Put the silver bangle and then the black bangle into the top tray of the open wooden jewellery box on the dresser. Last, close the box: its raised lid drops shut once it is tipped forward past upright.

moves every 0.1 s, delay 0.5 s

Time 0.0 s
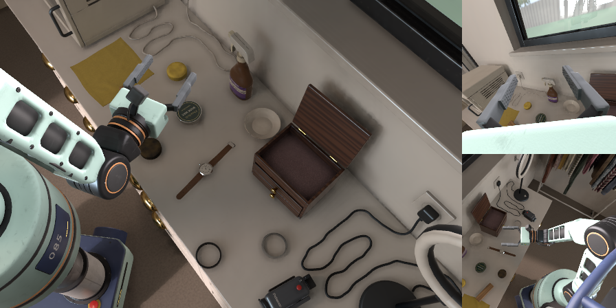C564 R475650368541507591591503459080e413559311

hold
R500501500
R500505500499499502500
R499514500497498506500
R499525500495497511500
R497537500492496516500e516508495
R496549498489495520500e522511492
R495560495486494524500e526514488
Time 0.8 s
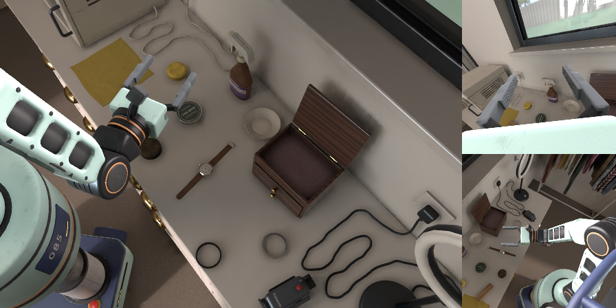C564 R475650368541507591591503459080e413559311

R493569490484494527500e530518486
R492576484481494529500e534522484
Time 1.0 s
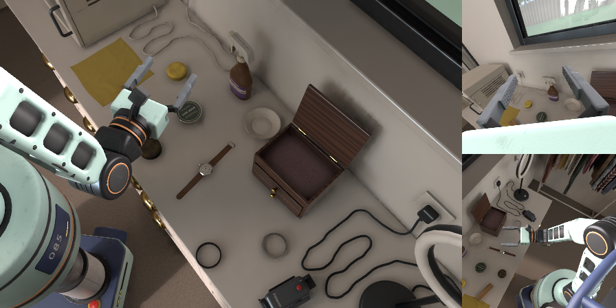C564 R475653368539511591591506460080e414559311

R491582477478496530500e536525481
R493586469475498529500e537527477
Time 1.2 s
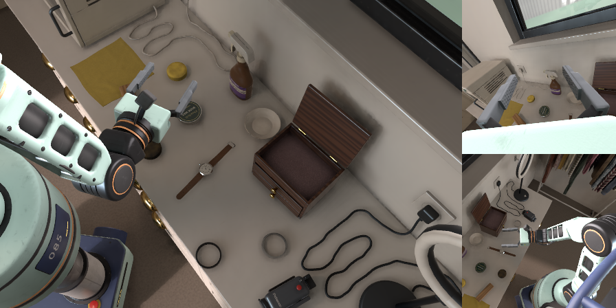C564 R474659368536519591591513462080e417561310

R495587461473500527500e538531473
R500587454472503524500e537534469
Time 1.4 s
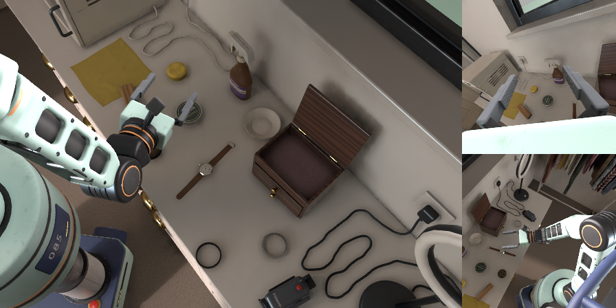C564 R474670367529530591590522463080e422563308

R507584448471506520500e535537466
R515580444471509515500e533540463
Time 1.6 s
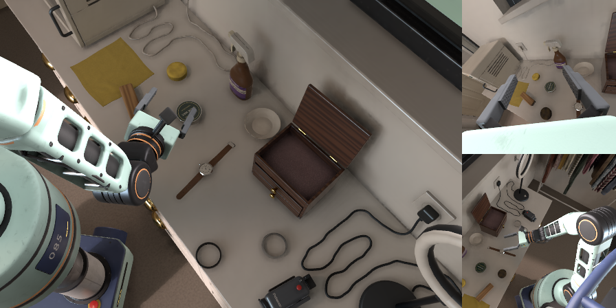C564 R472682364521544588587533463080e428567306

R524575442472511510500e530541461
R533568442473514504500e526543459
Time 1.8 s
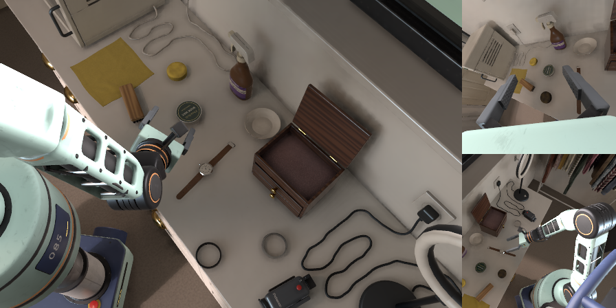C564 R471699358510561579580542457080e434572302

R542561443476517499500e522544458
R550552446479519494500e518543458
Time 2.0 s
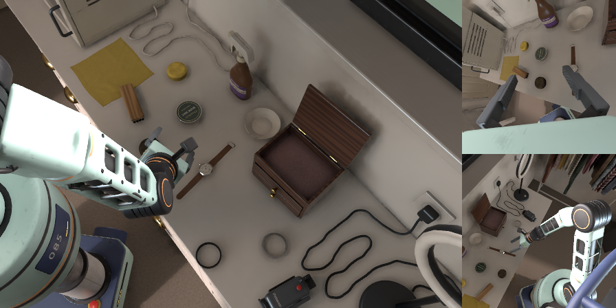C564 R472709352506570571576543451080e440577296

R556543450483521490500
R559535454486521486500e511542460
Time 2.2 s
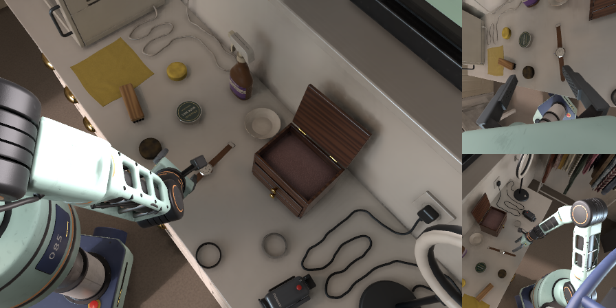C564 R474721343504580559570540441080e445584290

R559526458489522484500e507540462
R556519462492521483500e504537464
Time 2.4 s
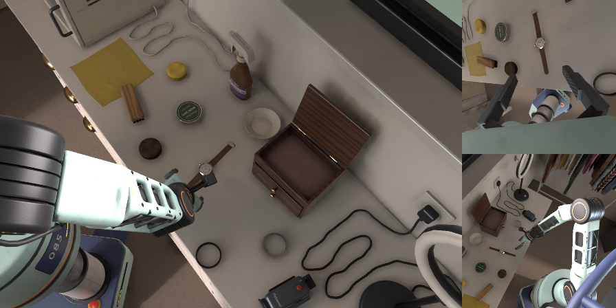C564 R480731334507588547565532431080e448591284

R552511467495520483500e502534468
R546506472498517484500e500530471
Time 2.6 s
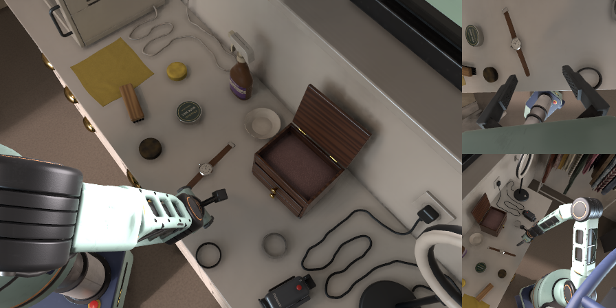C564 R488739326515592537558523422080e451597278

R539502477499515486500e499525476
R530500482500511489500e499520482
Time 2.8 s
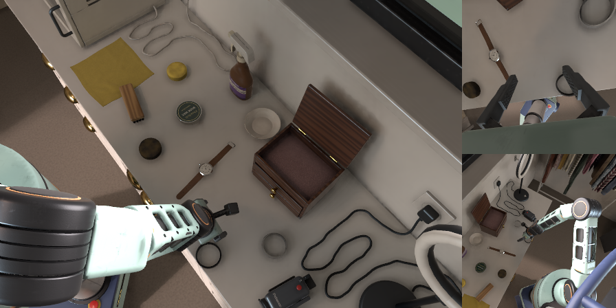C564 R497744319525592529550513414080e453604272

R521499487500508492500e499514487
R512499493500505495500e499509492
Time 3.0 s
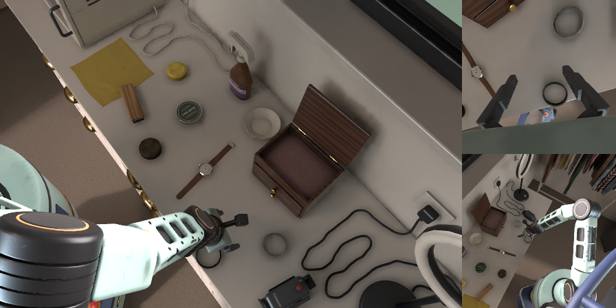C564 R506747314536591522541506409080e453609267

Re499505495
hold
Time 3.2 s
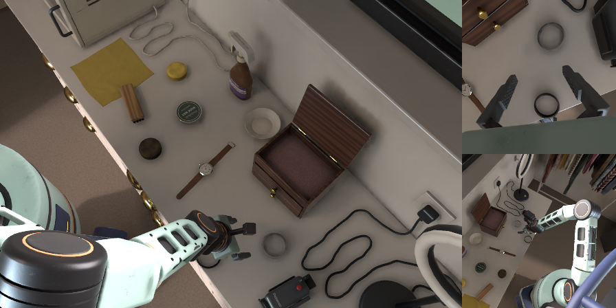C564 R513747310545587518533502406080e453613263

hold
hold
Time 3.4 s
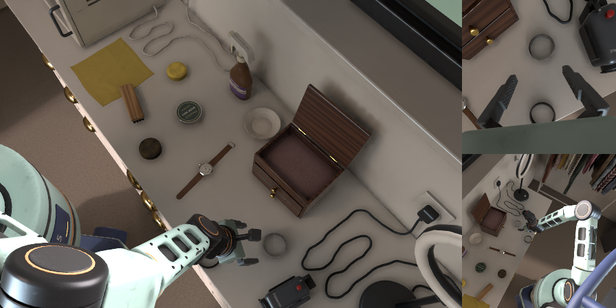C564 R517747307550585515529500404080e453616261

R503502501501500498500
R508503503502500495500
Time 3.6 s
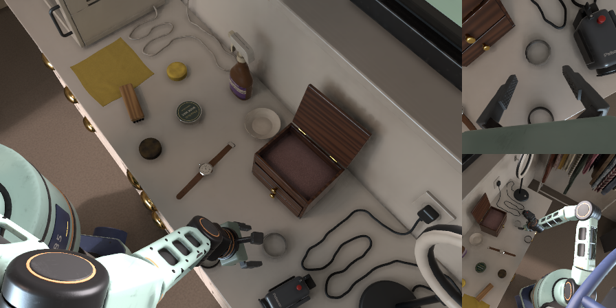C564 R518747307552584514526500404080e453617260

R516506505503500489500
R523508507504500485500
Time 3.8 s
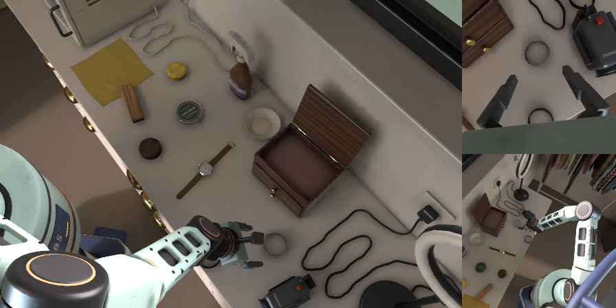C564 R518747307553584514526500403080e453617260

R526512509505500483500
R527515509505500484500e496560475
R524522508503500488500
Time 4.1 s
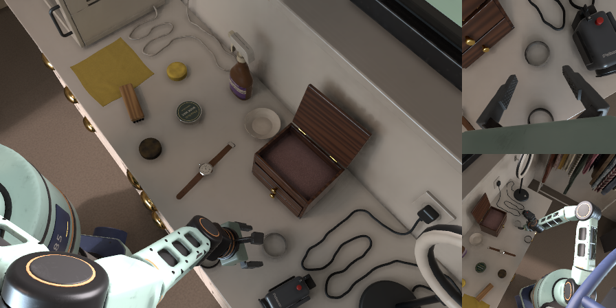C564 R519747307553583514526500404080e453619258

R520527507502500492500
R516530506
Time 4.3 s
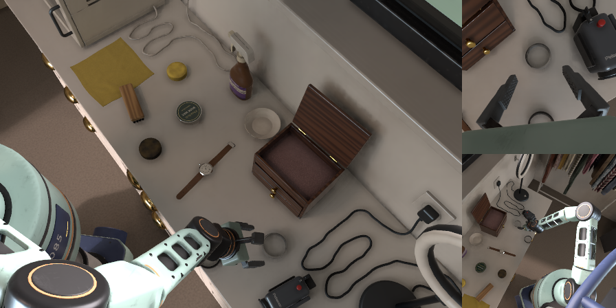C564 R521748307558580516526500404080e452625254

R513528504
R510521503
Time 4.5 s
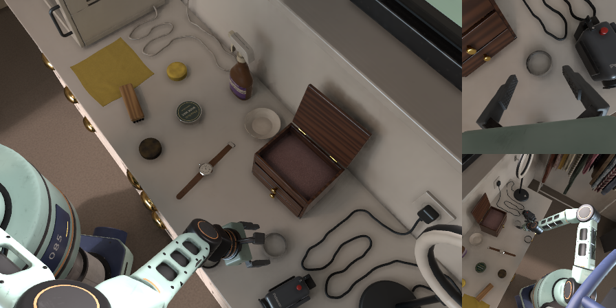C564 R525750309564574518526500404080e451634249

R507515502
R504508501
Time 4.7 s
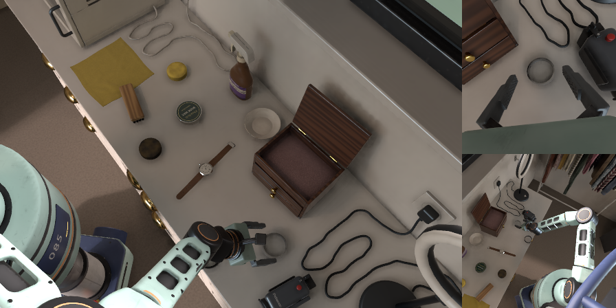C564 R530755310570569519526500404080e452642248

hold
hold
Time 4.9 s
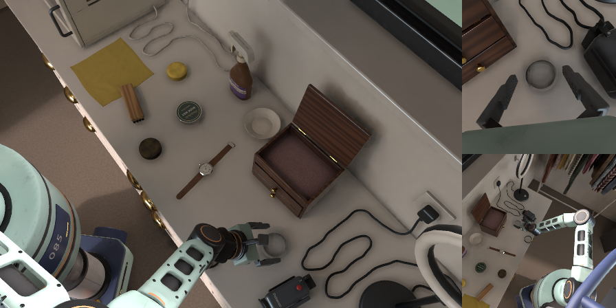C564 R532758311571568519526500404080e453648249

R499500501500500500477
R500500500
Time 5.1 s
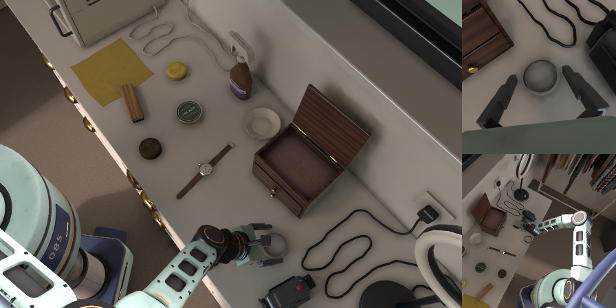C564 R533762311571568519526500404080e453651249

R500500501
hold
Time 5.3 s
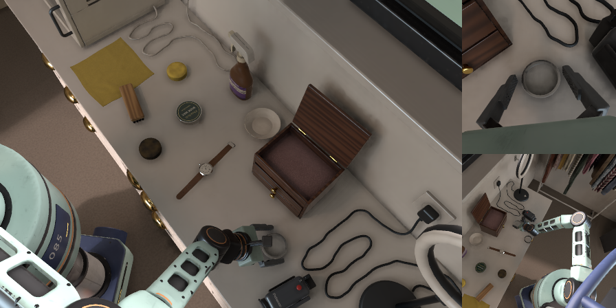C564 R534763311571568519526500403080e453652249

hold
hold
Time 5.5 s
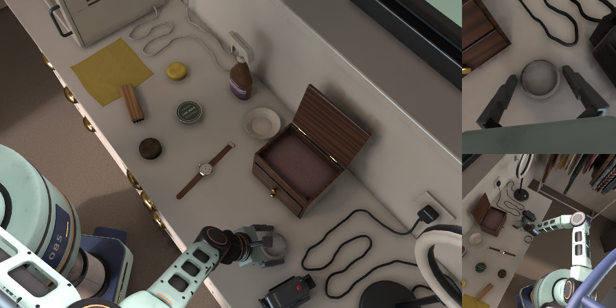C564 R534763311571568519526500403080e453652249

hold
hold
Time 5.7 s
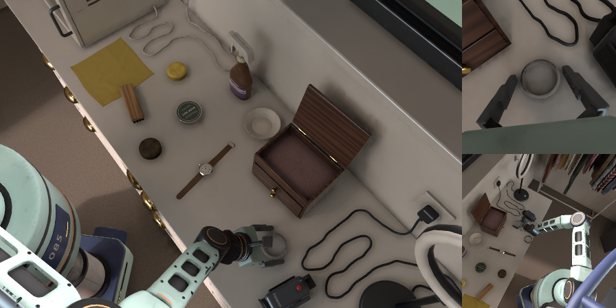C564 R534763311571568519526500403080e453652249

hold
hold
hold
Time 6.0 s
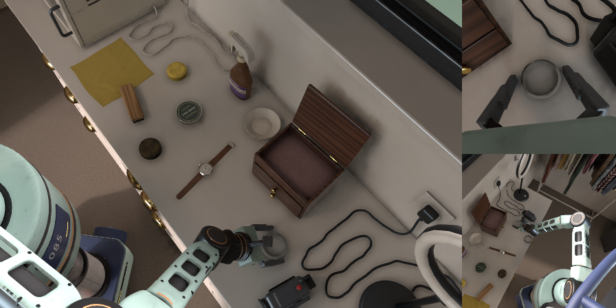C564 R534763312571568519526500404074e454652250

hold
R499499499
